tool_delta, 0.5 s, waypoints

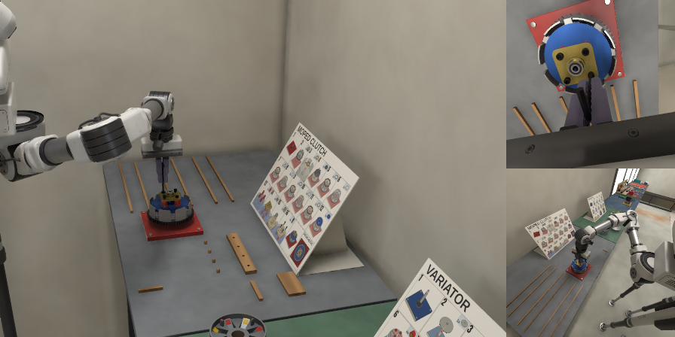R -240 756 1650, 0 100 0, -97 0 -26, 4. Base. Camera 903, 1 40 92, 100 -3 0

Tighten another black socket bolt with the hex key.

R499499498500501381496 B500500500
